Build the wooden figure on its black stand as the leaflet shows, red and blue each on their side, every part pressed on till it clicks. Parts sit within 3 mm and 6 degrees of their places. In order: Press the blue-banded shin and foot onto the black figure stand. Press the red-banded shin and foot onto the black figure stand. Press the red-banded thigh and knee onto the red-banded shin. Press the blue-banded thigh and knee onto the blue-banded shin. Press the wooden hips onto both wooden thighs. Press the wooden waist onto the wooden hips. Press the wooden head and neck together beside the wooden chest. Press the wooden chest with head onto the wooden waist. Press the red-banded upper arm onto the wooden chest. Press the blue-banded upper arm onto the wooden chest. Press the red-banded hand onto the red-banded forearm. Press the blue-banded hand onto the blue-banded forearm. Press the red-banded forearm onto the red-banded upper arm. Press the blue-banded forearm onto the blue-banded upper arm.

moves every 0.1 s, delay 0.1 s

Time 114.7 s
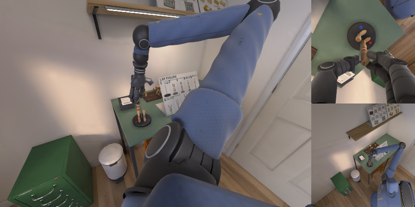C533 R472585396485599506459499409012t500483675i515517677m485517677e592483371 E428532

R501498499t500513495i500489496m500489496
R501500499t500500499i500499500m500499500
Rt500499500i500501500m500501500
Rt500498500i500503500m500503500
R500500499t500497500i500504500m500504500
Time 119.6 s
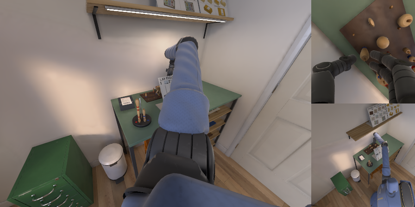C533 R537611533483598502484500401032t500472676i515526678m485527678e545512411 E428532

R500504497
hold
hold
R500498498
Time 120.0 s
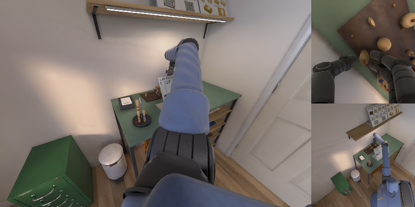C533 R537613533483598503484500401032t500472676i515526678m485527678e546512411 E428532

hold
hold
Rt500503500i500496500m500496500
R501498497t500511500i500488500m500489500
Ri500488500m500489500
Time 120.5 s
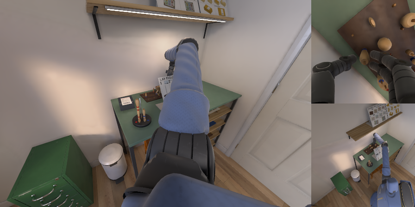C533 R537613533483599503484500401029t500474676i515525678m485525678e545512411 E428532

R501498498i500493500m500493500
Rt500503499i500497499m500497499
Rt500510495i500492496m500493497
Rt500516492i500487494m500488495
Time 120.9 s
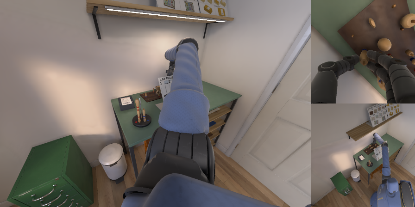C533 R537613533483598503484500401016t500480677i515518679m485519678e545513411 E428532

hold
Rt500516493i500486495m500487495
hold
Rt500515494
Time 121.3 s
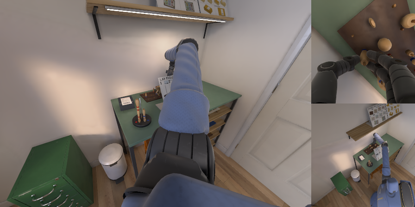C533 R537613533483598502484500401013t500482676i515517678m485518678e545513411 E428532

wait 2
R500493497
R500486497e491507504
R500476494501498500500
R498469490501496500500
R495468481500490500500
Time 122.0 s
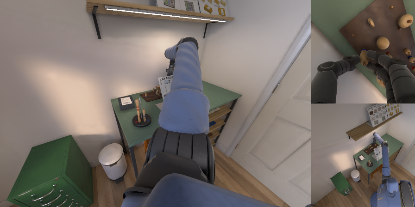C533 R537608532483598503485500401013t500482676i515517678m485518678e545510410 E428532

R492473471500484500500
R489482463500479500500
R488488458500475500500
R487494456499473500500
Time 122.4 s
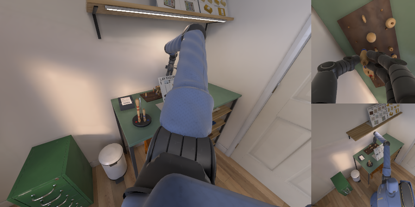C533 R533597520483599500510501401013t500482676i515517678m485518678e551493401 E428532

R487496455499472500500
R488499456499473500500
R489501459499475500500
R490505464499479500500
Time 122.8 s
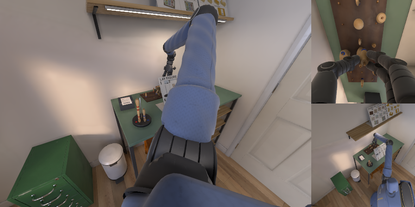C533 R528597502485599493548501412013t500482676i515517678m485518678e554480392 E428532

R492509472500483500500
R496511483500490500500
R498510491499495501500
hold
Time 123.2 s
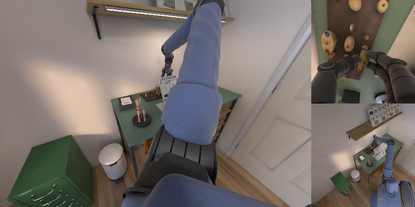C533 R525601493487599490565500424013t500482676i515517678m485518678e555477390 E428532

hold
R501498499
R501498498
hold
R501501498500500499500
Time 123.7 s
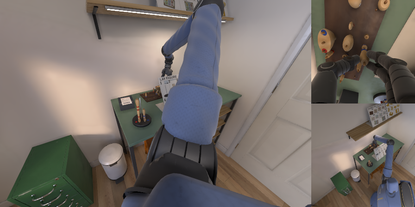C533 R524602492487598489566500425013t500482676i515517678m485518678e555478390 E428532

R501505498499500499500
R500506498499500499500e496513511
R500504499
R501503499
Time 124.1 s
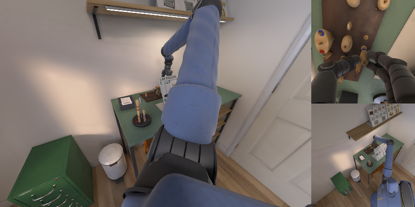C533 R525605492488598487566498425013t500482676i515517678m485518678e555480391 E428532

R501503498
hold
hold
hold
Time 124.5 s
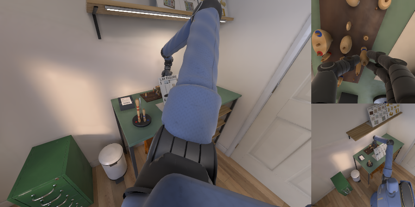C533 R525606492488598487566498425013t500482676i515517678m485518678e555480392 E428532

R501502499t500523490i500481492m500481493
R501505499t500526487i500478490m500479491
R501506499m500478491
R500508498
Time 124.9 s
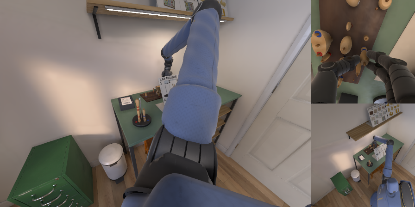C533 R525607492488599488566499425012t500482675i515517678m485517677e555481392 E428532

R500509498
R501510499
R501510499
hold
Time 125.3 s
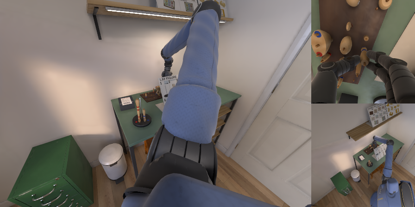C533 R525608493488599488566499425012t500483675i515517677m485517677e555481393 E428532

R500506497
R500504497
R500501498
R500498498
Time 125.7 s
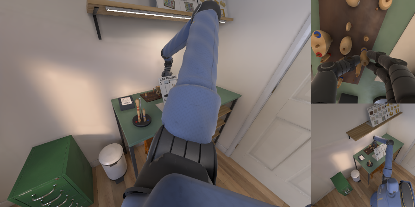C533 R525607493488599488566499425012t500483675i515517677m485518677e555481393 E428532

R500493497
R500488497
R500485498
R501486498
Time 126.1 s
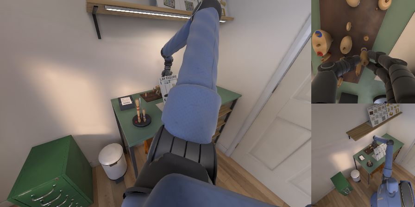C533 R525606492488598487566498425012t500483675i515517677m485518678e554480391 E428532

R501492498
hold
hold
hold
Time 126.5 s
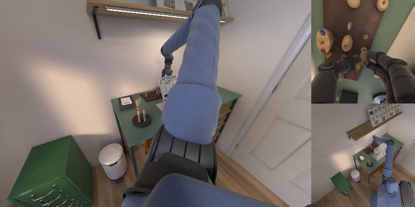C533 R525602492488599488566498425012t500483675i515517677m485518678e554478391 E428532

hold
R500492498t500524488i500479491m500479491
R498486497t500521491i500481493m500482493
R492477494500501500500t500519491i500483493m500483493
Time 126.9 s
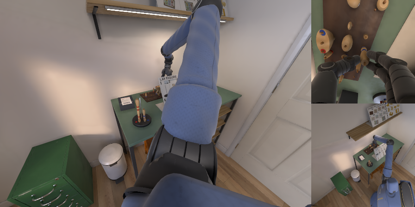C533 R524601492488598488566498425012t500483675i515517677m485518678e553477390 E428532

R483470490500502500500t500518493i500484494m500484494
R470468484500503500500t500517493m500485494
R457472478500504500500i500485494
R448479474500504500500t500516493m500486495
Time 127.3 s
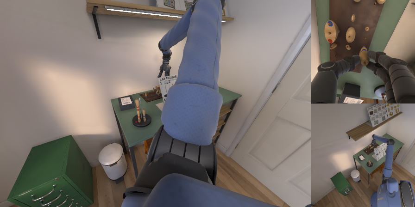C533 R515590488488599488563499422013t500482675i515517678m485518678e551470385 E428532

R446485471499505500500i500486495
R449488465499505500500m500487495
R453488459499505501500
R462487451499505501500
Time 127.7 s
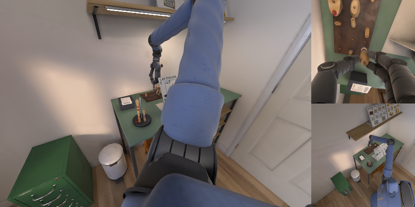C533 R493585475488599489558498418013t500482675i515517678m485518678e552466381 E428532

R471488445499505501500t500515494
R480488440500505500500
R487489436499505500500
R494490435499504501500
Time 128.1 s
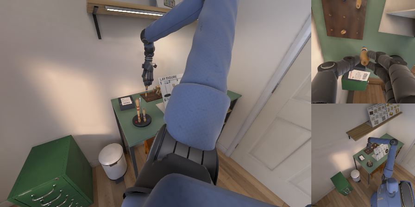C533 R481580453488599490551498414013t500482675i515517678m485518678e564463372 E428532

R499491436499504501500
R504492436498504500500
R505492435498503500500
R505493435498503500500
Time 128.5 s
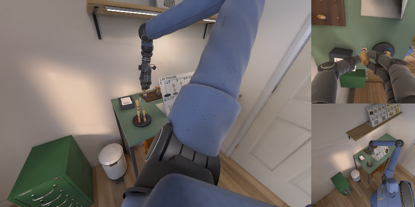C533 R480577427487599491546498411013t500482675i515517678m485518678e578462362 E428532

R505496437499503500500
R505501447499503500500e532522497
R504507459498502500500e532538514
R502511475e522538521
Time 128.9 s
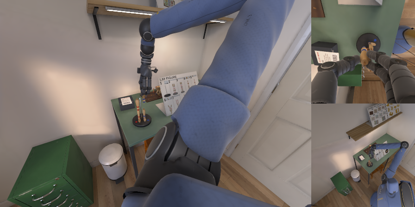C532 R481577403486599492542498409013t500482675i515517678m485518678e592470359 E428532

R500510488e511527518
R499505494
hold
hold
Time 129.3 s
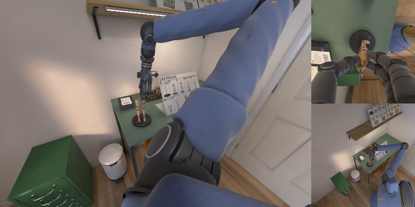C533 R481580398486599490541497409013t500482675i515517678m485518678e595477362 E428532

hold
hold
hold
R500500499
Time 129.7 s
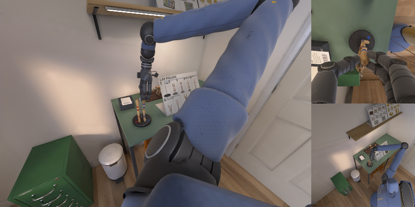C533 R482580398486599490542497409013t500482675i515517678m485518678e595477362 E428532

R500500500
hold
hold
hold
